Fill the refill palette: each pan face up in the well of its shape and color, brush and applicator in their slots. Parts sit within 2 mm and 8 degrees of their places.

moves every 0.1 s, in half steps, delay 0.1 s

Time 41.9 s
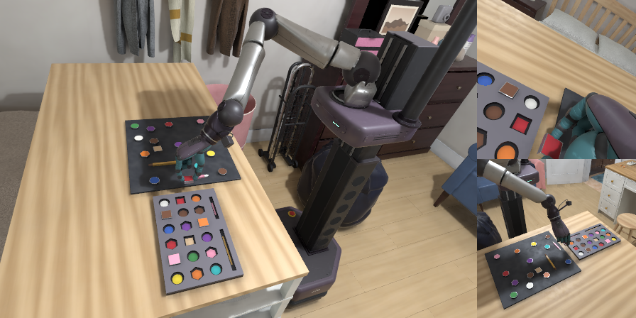C540 R483660409501599483403497477013t515527624i515565626m507545565r490542558l478541552e531568499

R487512447492490502500
R495508475
R498502492
hold
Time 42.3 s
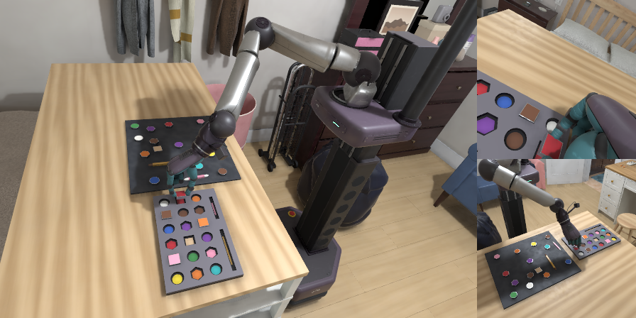C540 R479663395502598479405495470013t515527624i515565626m507545565r490542558l478541552e528572491

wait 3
R500498502
R501498504
hold
hold
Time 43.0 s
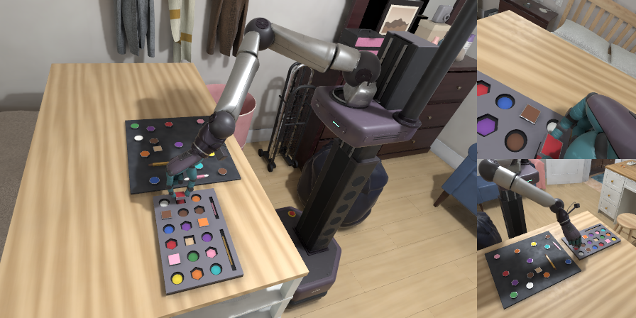C540 R479663395502598479405495470013t515527624i515565626m507545565r490542558l478541552e528573491

hold
R502506500
R502514500
R502520500
R502520500e498522498
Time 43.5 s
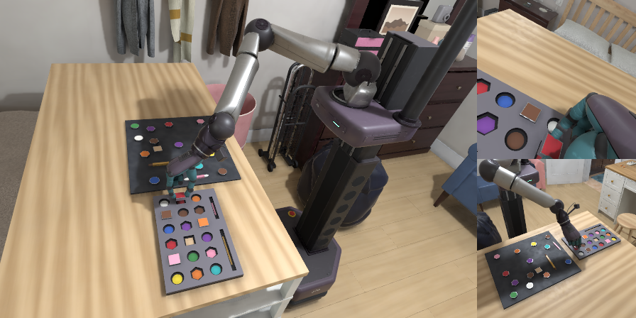C540 R479665395502598479405495470013t515527624i515565626m507545565r490542558l478541552e528573491

R503514504
R503506505
R504500507
hold
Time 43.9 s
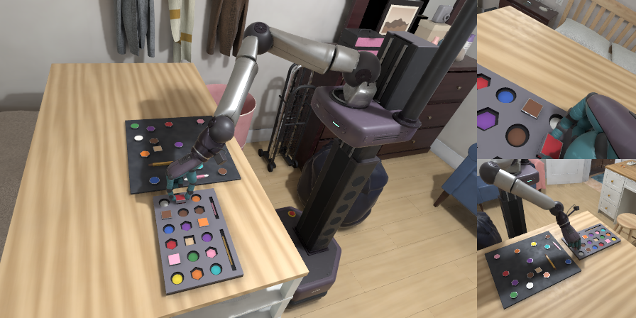C540 R479667395502598479405495470013t515527624i515565626m507545565r490542558l478541552e528576491

R503500505500502500500
hold
hold
R502498502
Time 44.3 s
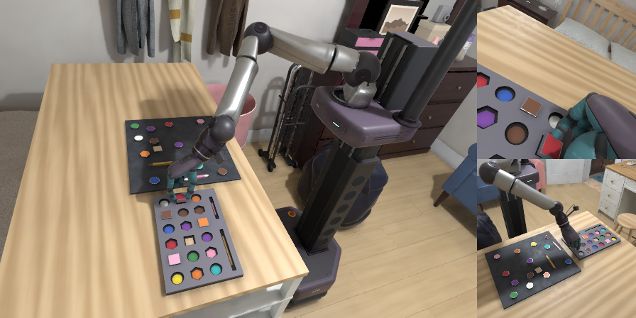C540 R479667396501598479404495471013t515527624i515565626m507545565r490542558l478541552e528576492

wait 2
Rt501504499i501495499
R502498502502500502500t500499500i500499500
Rt500498500i500502500
R502496500t500496500i500504500
R502488500t500490500i500511499m500500502r500500502l500500502
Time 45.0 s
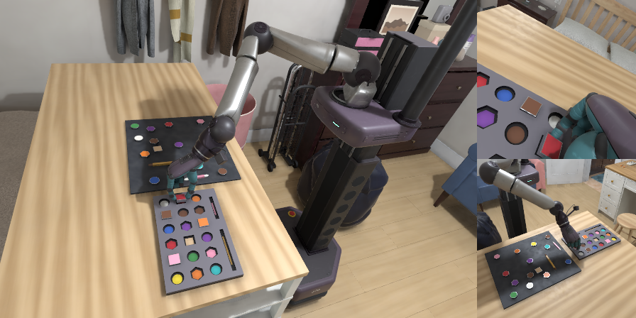C540 R479667396501598479404495471016t515525624i515567626m507545565r490542558l478541552e528576491

R499478504502502500500i500511499r500500503l500500503
R482468524504514499500t500495500i500507500m500500506r500499504l500499503
R463466548508526498500i500501500r500500503l500500503e506470509
R442470575509536496500m499499505r500500502l500500502e507474515
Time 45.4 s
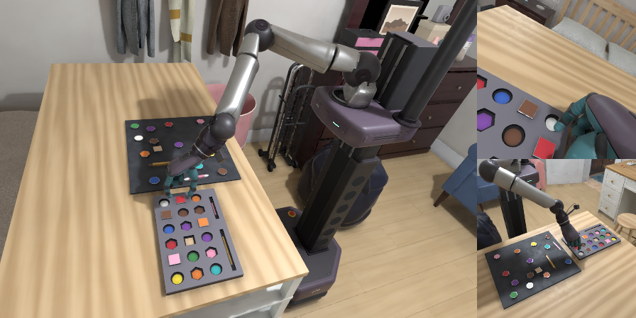C540 R478665397501598481404495473030t515517624i515578625m507545568r490542561l478540555e528573491

R427476594509540496500m499499504r500500502l500500502e508478519
R420484606511542496500e505488513
R418490609512542498500m500500501r500500502e504492511
R418496609512540498500l501500501e501502506
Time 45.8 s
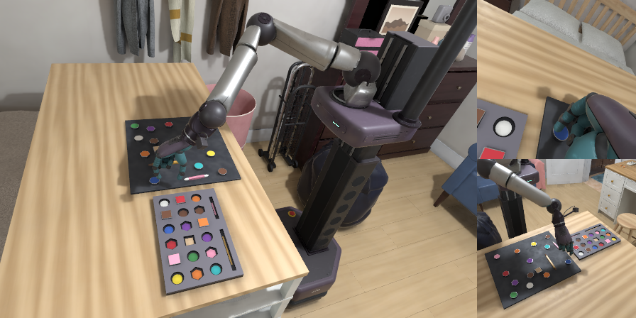C540 R469661409499599485400498492029t515516624i515577625m506544574r490542563l478540557e529569494

R416500607512540498500r500499501e498512500
R416508607511542496500r500499501l500499501
R419514604511542496500l500499501
R434520585512542498500
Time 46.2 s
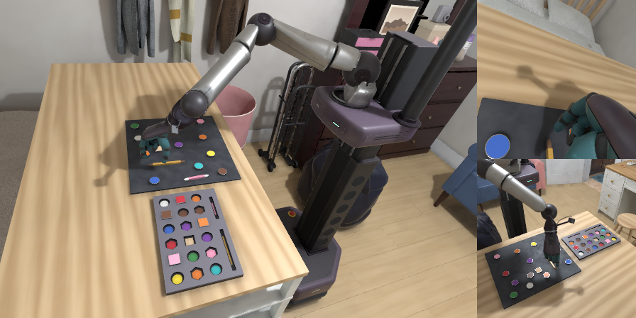C540 R452661430499600493402500519029t515516624i515577625m506544574r490541565l479540559e529570495

R454520563510538498500
R474512534508526498500
R489506517504514499500
hold
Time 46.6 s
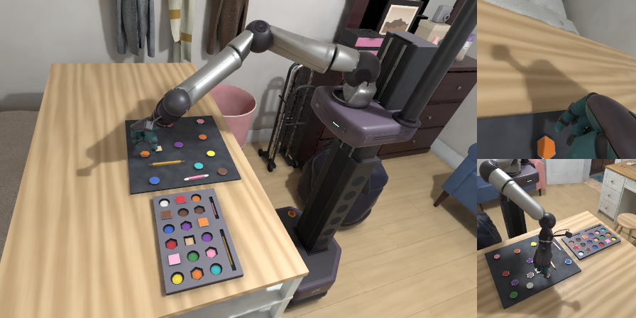C540 R442664443500600499409501541029t515516624i515577625m506544574r490541566l478539559e528575490

hold
hold
hold
R504514499t500505500i500495500
R504528499
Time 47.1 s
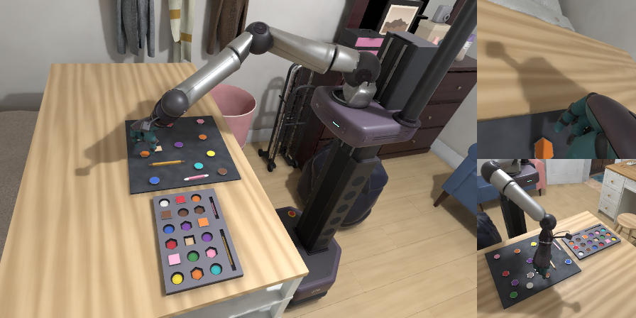C540 R442664443500600500410500543029t515516624i515577625m506544574r490541566l478539559e527575489

R504530499t500505500i500495500
R502520500t500504500i500495500
Rt500504500i500495500
Rt500504500i500495500
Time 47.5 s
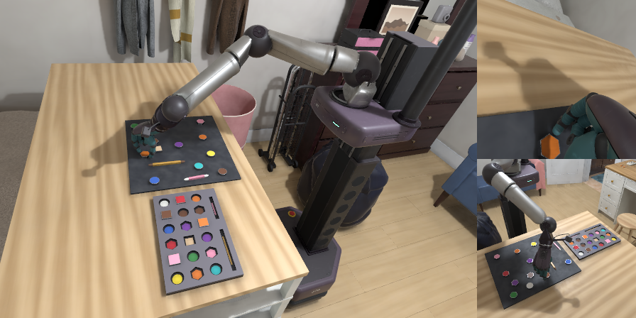C540 R442669443500600500410500543020t515522625i515571625m506544574r490541566l478539559e527578488

Rt500505500i500495500
Rt500505500i500495500
Rt500503499i500496499
Rt500505498i501494498m500500497r500500498l500500498
Rr500500497l501500497
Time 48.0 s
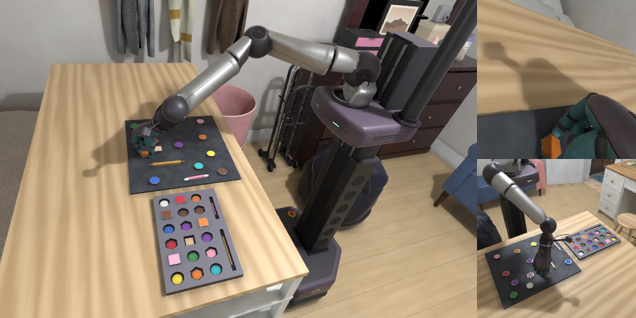C540 R442669443500600500410500543015t515525625i515567626m506544574r490541566l478539559e527578488

Rt500508499i500493499m500500497
R502490500t500509499i500492499m500500497r500500497l501501498
R502476500m500500497r500500497l500500498
R509466486500496502500i501491498m500500497l500500498
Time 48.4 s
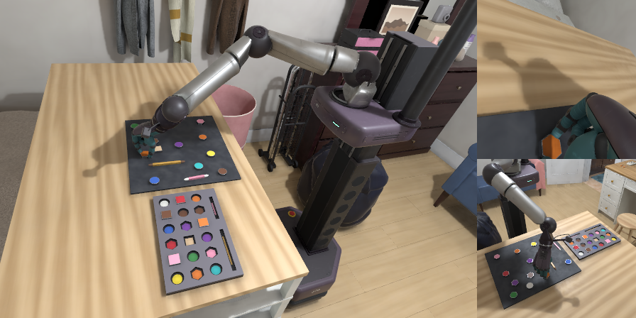C540 R442669443500600500410500543014t515526625i515567626m506544569r491541562l479540556e527578488

R523464461498488502500m500500497r499500497l500500498
R541468430496482501500m500500497l500501498
R554472405494478501500r500501498e500482488
R561478390492478502500
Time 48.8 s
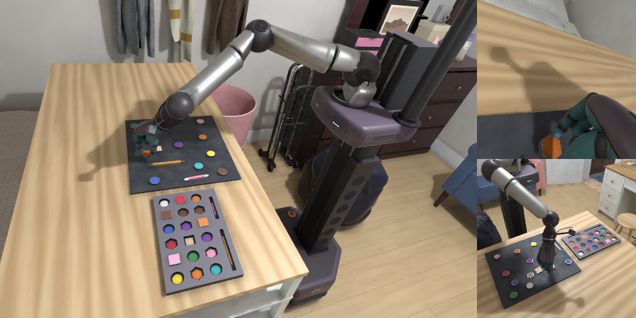C540 R446663436499600498407500536014t515526625i515566626m506544566r490540559l478540553e528573488

R564482383492478502500
R566484382492478502500m500501499r499501499l500501499
R568488382494476501500
R566490382494476501500e497498454
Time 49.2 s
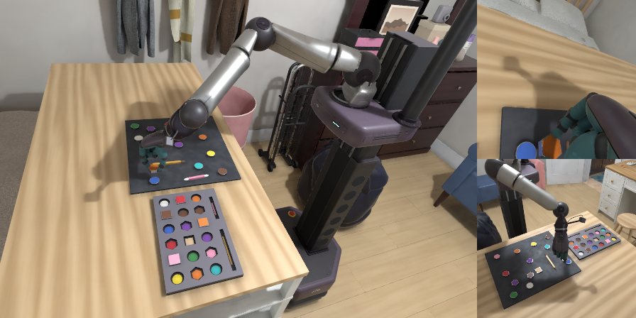C540 R455660418499600494403500525014t515526625i515566626m506544565r490541558l478541553e527570484

R565492380492476502500e496506450
R565494380492478502500e497508447
R566496382492478502500e498508439
R566498382493478504500e500510439
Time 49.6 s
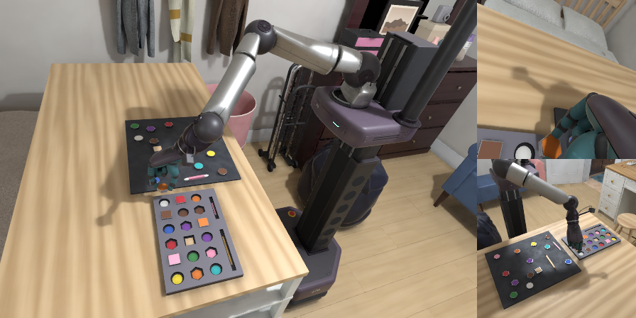C540 R466659397499600490401500511015t515526625i515566626m506545564r489542557l478541552e527570476

R566500382493478504500e501516434
R566500382493478504500e503520434
R566502382494478501500
R566502382494478501500
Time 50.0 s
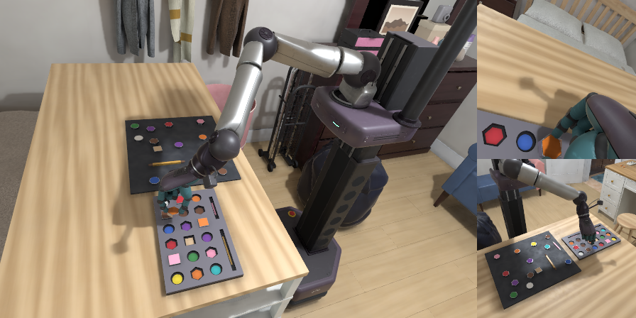C540 R479659373499599486400498496015t515526625i515566626m506545564r489542557l478541552e527572465

R566506382492476502500
R564508383492476502500
R564512385493478504500e519532423
R558512396493478504500e519532433
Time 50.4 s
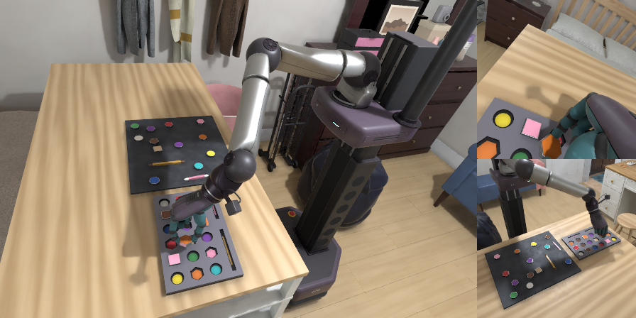C540 R490661352500598482402497483015t515526625i515566626m506545564r489542557l478541552e529575452

R547514419493478504500e516528448
R530510447494482501500e510522469
hold
R507500493
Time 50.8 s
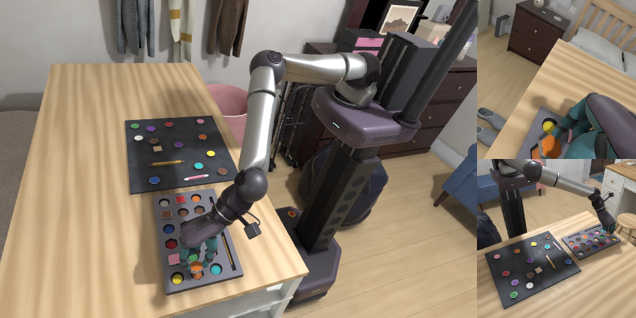C540 R497663338501598479404495471015t515526625i515566626m506545564r489542557l478541552e532580442

R502498502498498500500
R502498502
hold
R501500504
R501508504
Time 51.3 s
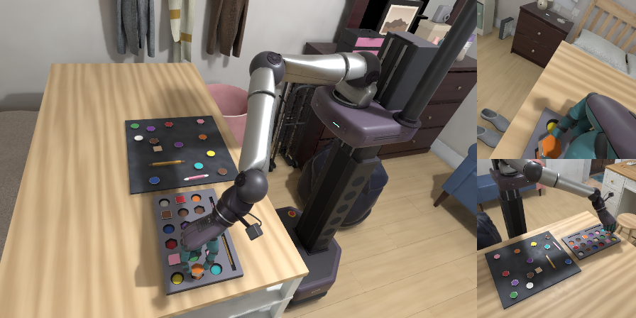C540 R497663338502598478405495470015t515526625i515566626m506545564r489542557l478541552e532581442

R501516504500502500500
R502520502
R502518502
R503512505
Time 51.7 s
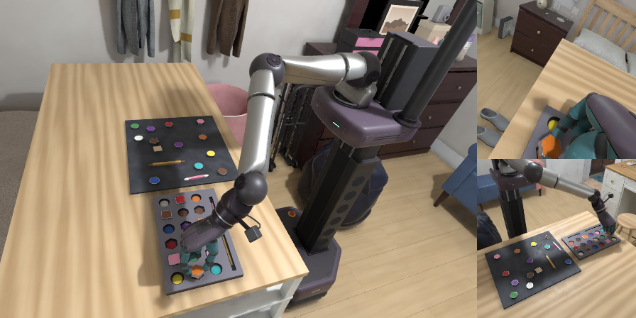C540 R497666338501598479405495471015t515526625i515566626m506545564r489542557l478541552e532582441

R502506508
R502500510
hold
R502498508
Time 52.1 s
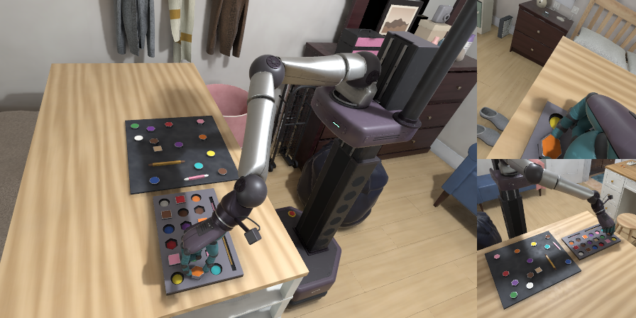C540 R498667338501598478405495471015t515526625i515566626m506545564r489542557l478541552e532583441

hold
hold
hold
hold
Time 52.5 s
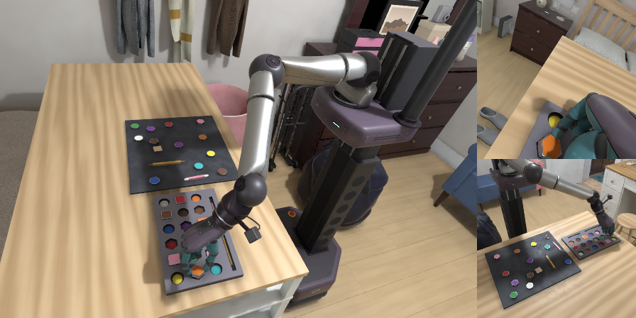C540 R498667339501598479405495471015t515526625i515566626m506545564r489542557l478541552e532582442

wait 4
Rt500504499i501496499
R501498504502500502500t499500500i500499500
Rt500498500i500502500
R503496504t500496500i500504500
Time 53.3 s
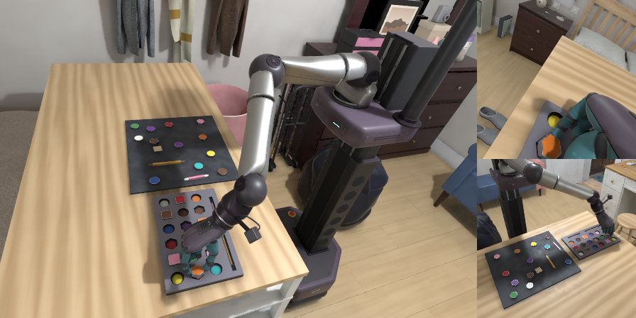C540 R497667339501598479405495471016t515525625i515568626m506545564r489542557l478541552e532582442

R502488502t500490500i500510500m500500502r500500502l500500502
R499478506i500508499m500499505l500499504
R488472531502500502500t500496499m500499507r500499506
R476472562504500501500i500501500m500500506l501498503
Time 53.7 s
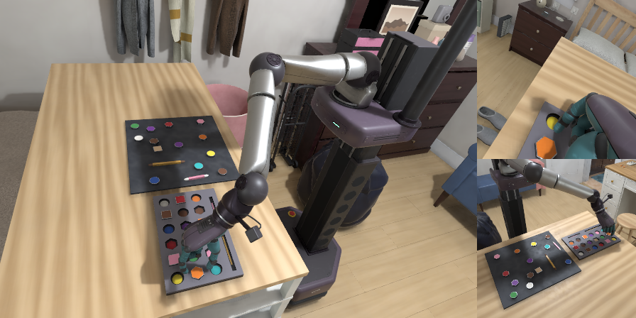C540 R497665340501598480405495471029t515516625i515576625m506544568r490542559l478541555e532581442

R462476595506498501500t500501500m500500504r500501503l501499503e478470580
R454480616506498499500i500499500m500500503r500500502l501499503e477470597
R450482627506498499500r500500502e480470602
R449486629506498501500e486470603
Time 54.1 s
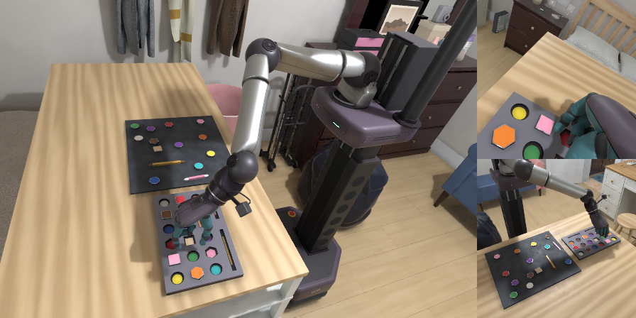C540 R491662355501599483405495470028t515517625i515576625m506544574r490541564l479539559e528576453

R449490631506498501500r500499501e492472602
R449492631506498501500e497474597
R449494631506498499500e502478600
R449496631506498499500e507478593
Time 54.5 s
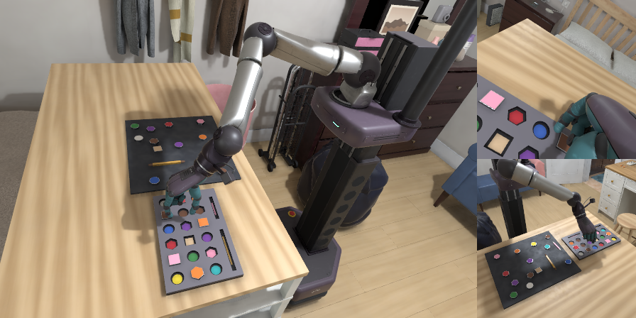C540 R482660378500599487405496469028t515517625i515576625m506544574r490540566l479539559e527571471

R447496631506496501500e510482588
R447496631506496501500e515478585
R449498631506498501500e516484576
R449500631506498501500e519484574
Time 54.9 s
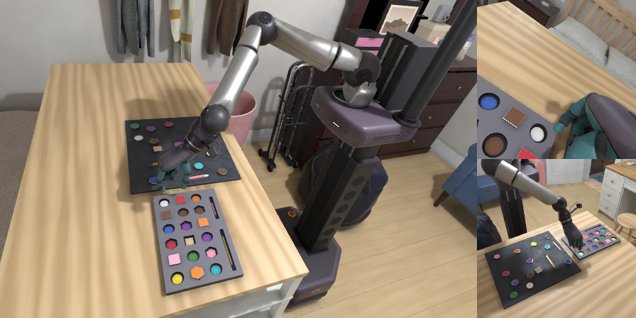C540 R472660400500600490406497466028t515517625i515576625m506544574r490540566l479539559e528567487

R449502629506498501500e520488569
R449504629506498501500e519496563
R449504629506498501500e521498561
R449506629506498501500e520506559
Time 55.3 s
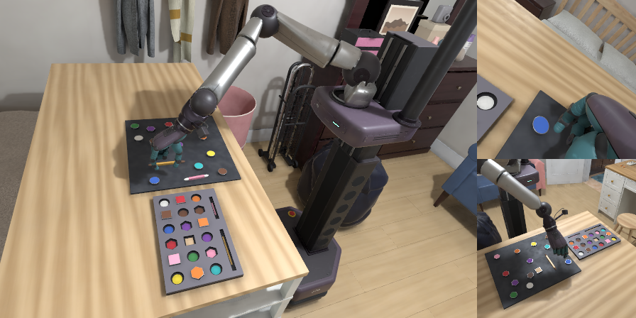C540 R463661423500600494406498465028t515517625i515576625m506544574r490540566l479539559e532565499

R449510629506498501500
R450514625506498501500
R458516605506498501500
R471514577506498501500
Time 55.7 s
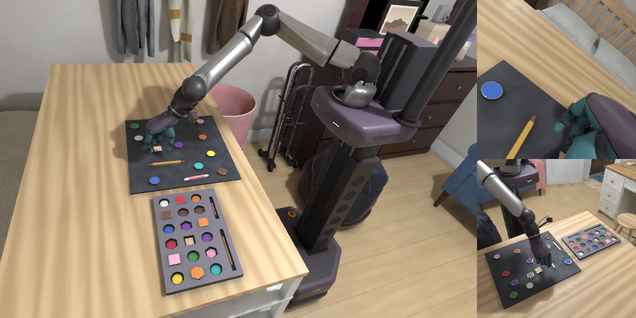C540 R454662445500600498407499464028t515517625i515576625m506544574r490540566l479539559e535566509

R485508544
R494502520
hold
hold
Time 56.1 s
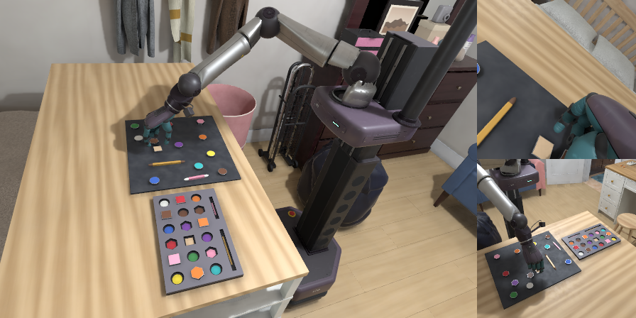C540 R451664453500600500407500463028t515517625i515576625m506544574r490540566l479539559e536569513

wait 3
R504498497
R503498495
hold
hold
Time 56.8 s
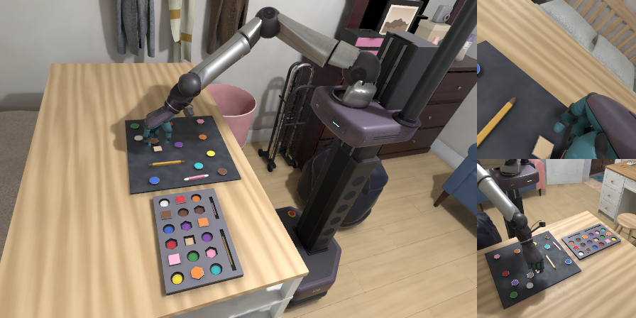C540 R451664452500600500407500463028t515517625i515576625m506544574r490540566l479539559e536569513

hold
R504516499t500505500i500495500
R504530499
R504532499t500505500i500495500
R502518500t500505500i500495500
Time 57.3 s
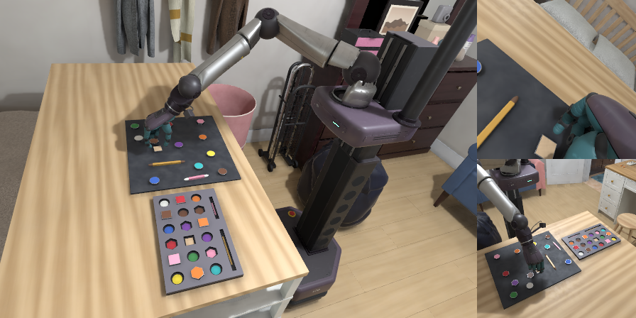C540 R451667452500600500407500463023t515520625i515573625m506544574r490540566l479539559e536570512

R502508500t500505500i500495500
Rt500505500i500495500
R502500500t500505500i500495500
Rt500503500i500499500
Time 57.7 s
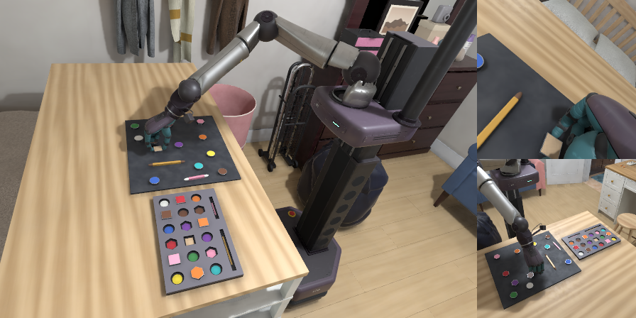C540 R451669452500600500407500463015t515526625i515567625m506544574r490540566l479539559e535571512

Rt500505499i500496499m500500499
Rt501506498i501494498m500500497r500500497l500500498
Rt501508498i501493498l501500497
Rm500500497r500500497
R502490500t501509498i501493499m500500497r500500497l501501497
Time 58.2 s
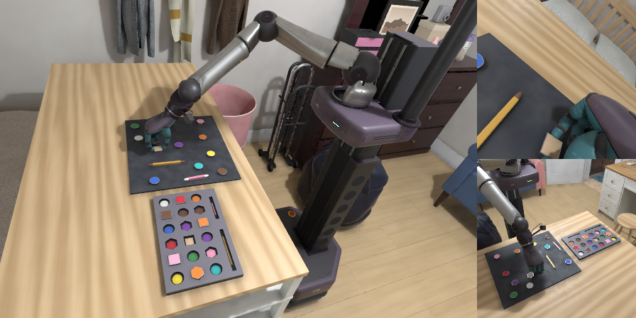C540 R451669452500600500407500463013t515527625i515566625m506544571r490540563l479539557e535571512

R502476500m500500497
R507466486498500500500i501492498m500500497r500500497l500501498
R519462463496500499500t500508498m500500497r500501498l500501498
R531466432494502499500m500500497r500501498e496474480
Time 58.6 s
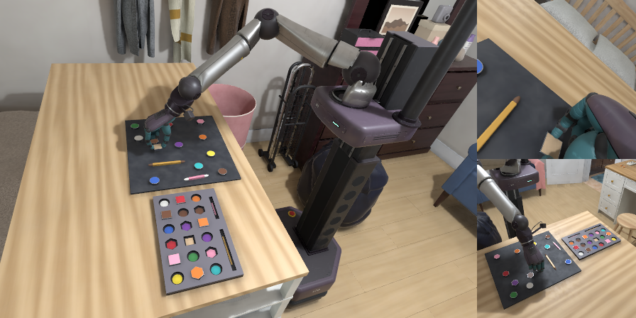C540 R451666451500600499407500464013t515528624i515566625m507544567r490540560l479540554e536570512

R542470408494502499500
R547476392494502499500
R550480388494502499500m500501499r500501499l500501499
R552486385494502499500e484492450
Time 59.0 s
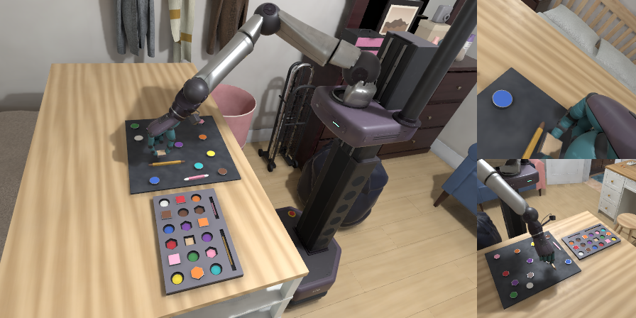C540 R458661435500600496407499465013t515527624i515566625m507544565r490541558l479541553e535565507

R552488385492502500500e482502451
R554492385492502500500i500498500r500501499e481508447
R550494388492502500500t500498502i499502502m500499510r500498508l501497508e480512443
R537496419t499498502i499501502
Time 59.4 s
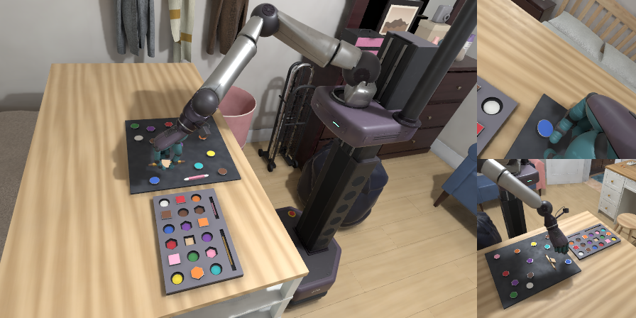C540 R466659418501600492406498466002t515535622i516559624m507545564r490542558l478542552e532564499

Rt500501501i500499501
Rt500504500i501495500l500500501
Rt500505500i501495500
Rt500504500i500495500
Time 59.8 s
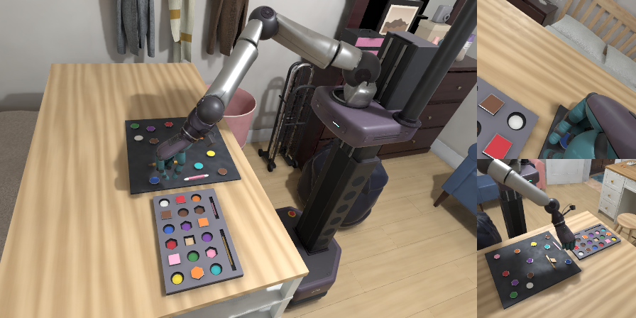C540 R470659407501599490406497466000t515536624i516557626m507544574r490540566l479539560e530565493

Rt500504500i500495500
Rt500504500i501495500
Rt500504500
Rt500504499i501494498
